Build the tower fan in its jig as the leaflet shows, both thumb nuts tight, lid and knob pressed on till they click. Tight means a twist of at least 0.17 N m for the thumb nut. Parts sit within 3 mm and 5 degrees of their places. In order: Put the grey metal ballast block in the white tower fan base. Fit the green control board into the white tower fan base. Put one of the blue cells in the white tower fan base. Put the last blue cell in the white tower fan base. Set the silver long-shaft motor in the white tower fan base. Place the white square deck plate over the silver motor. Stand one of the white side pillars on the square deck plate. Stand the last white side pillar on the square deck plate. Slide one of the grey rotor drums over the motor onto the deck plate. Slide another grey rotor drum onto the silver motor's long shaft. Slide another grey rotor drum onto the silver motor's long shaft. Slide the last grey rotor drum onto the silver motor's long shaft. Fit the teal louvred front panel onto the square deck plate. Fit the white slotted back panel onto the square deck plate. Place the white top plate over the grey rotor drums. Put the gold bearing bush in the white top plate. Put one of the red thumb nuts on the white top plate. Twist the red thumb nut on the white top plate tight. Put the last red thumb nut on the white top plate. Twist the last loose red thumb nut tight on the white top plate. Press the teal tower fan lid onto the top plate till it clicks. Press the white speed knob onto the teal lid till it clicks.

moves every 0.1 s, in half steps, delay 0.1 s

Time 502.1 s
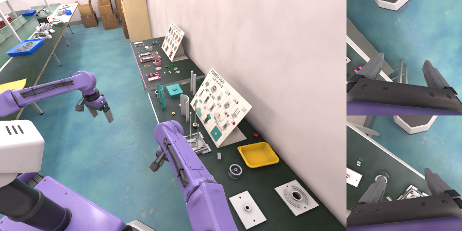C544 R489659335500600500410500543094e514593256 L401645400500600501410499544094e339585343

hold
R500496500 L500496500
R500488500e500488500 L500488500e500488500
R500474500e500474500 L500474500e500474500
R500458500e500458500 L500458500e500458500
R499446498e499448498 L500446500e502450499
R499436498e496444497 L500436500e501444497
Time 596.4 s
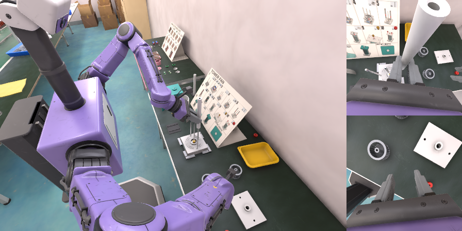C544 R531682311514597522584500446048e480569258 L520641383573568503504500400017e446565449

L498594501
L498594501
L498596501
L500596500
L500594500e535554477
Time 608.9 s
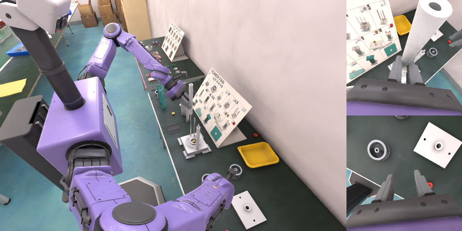C544 R531682311514597522584500446048e480569258 L513641406565568466454500411017e421574478

L500594500
L498594501
L498594501
L498594501
L498596501
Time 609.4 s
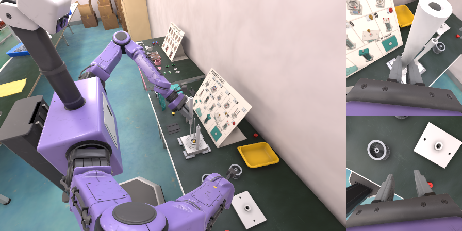C544 R531682311514597522584500446048e480569258 L513661406565568466454500411017e428587480

L499596503
L499590503
L499582503
L498564501
L499544503
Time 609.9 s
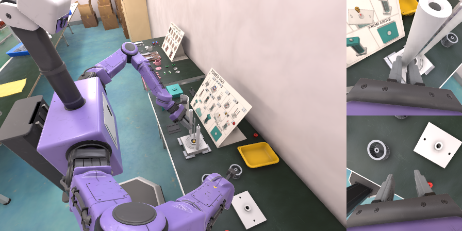C544 R531682311514597522584500446048e480569258 L513680406564568466454500411017e432601481

L499522503
hold
hold
hold
R501502506506494499530 L500500500500500500515
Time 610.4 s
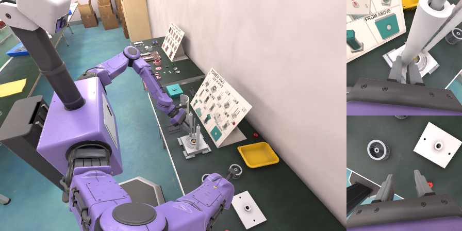C544 R531682311514597522584500446048e480569258 L513684406565568466454500411017e432603481

R501504511512488498500 L496500502500500500512
R502506517521480498500 L481492510
R501508520528474497500 L460482519
R500510522532470497500 L444472527
R499510523532468497500 L438466533
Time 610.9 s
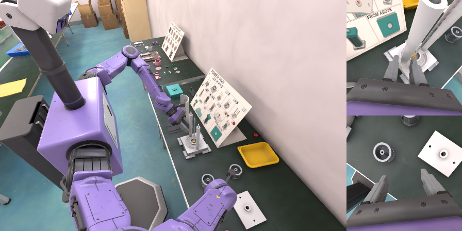C544 R531683314512593535590505457078e478577251 L510682408565568466454500411029e429603482

R500510525532466497500 L438462549504500507500
R500510525532466497500 L438464567508500516500
R499510523534466496500 L442468587515500528500
R500510521534468496500 L444474604517498536500
R499508519534468496500 L448474616520496542500
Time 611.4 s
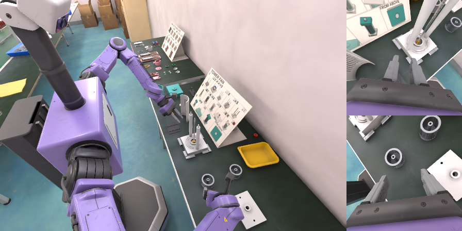C544 R531685320502581559598510484078e475598241 L495675423556578471454500411029e413586486

R501508520534468496500 L451472625522496542500e467376454
R500506521533466494500 L452468627523496544500
R500506521533466494500 L450466619522498542500
R498506522533466494500 L453468599518498538500
R498506522534468496500 L463472576513498529500
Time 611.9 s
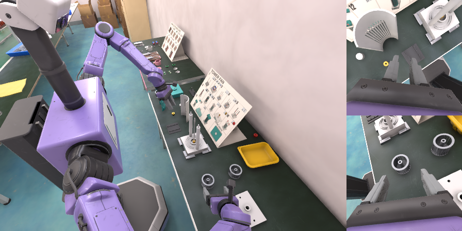C544 R531687324487565575599508510078e481602245 L485669447532594485456501410029e403570480

R497508520534468496500 L478482548509500520500
R498508517532470497500e535534531 Le498496496
R499506514525476496500e525534525 L497498508503500505500
R499502512519482497500e516532517
R499500507e510516511
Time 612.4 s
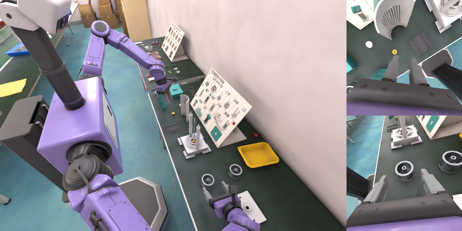C544 R531688327473549583595501531078e487609251 L482667453523597489456500410029e402569480

R499500503506496499500
hold
hold
hold
R494518514
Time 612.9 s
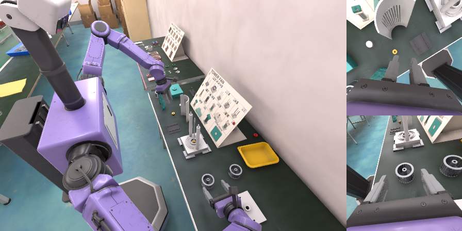C544 R531688328472547584595500532078e488610252 L482667453523597489456500410029e401569480

R487536532e513524516
R484550547e512538519
R483552550e508546516
R487546543e505544513
R488536533e504536512
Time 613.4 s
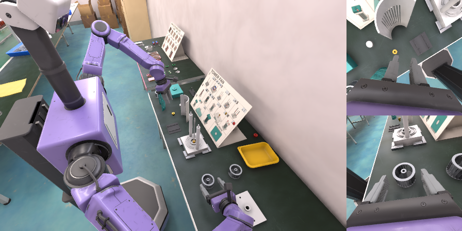C544 R528697336471547584595500533078e490616255 L482667453523597489456500410029e402569480

R492520520e501522506
Re498510501
hold
hold
R500500500
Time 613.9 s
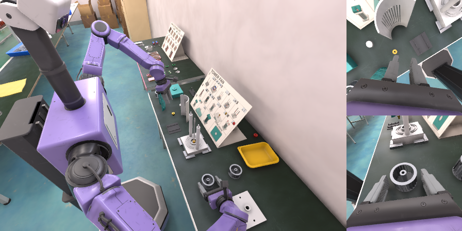C544 R527699338472547584595500532078e490619256 L482667453523597489456500410029e402568480

hold
R500500500498500501460
R500500500498500501460
R500500500500500500460
R500500500500500500490
R500500500500500500490
R500500500500500500490
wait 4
R497468508
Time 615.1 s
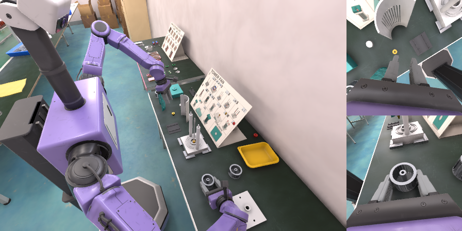C544 R527699338471547584595500532057e490619256 L482667453523597489456500410029e402568480

R496434518500502500500
R494398535500504500500
R489382549500504500500
R487372557500504500500
R487370561500506500500
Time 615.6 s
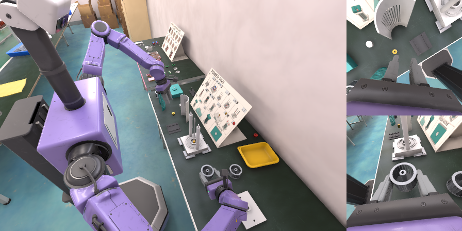C544 R525681345474547584595500530057e487612251 L482667453523597489456500410029e402568480

R487370561
R487370561501506502500
R487370561503506501500
R488372563503506501500
R486378568502506499500
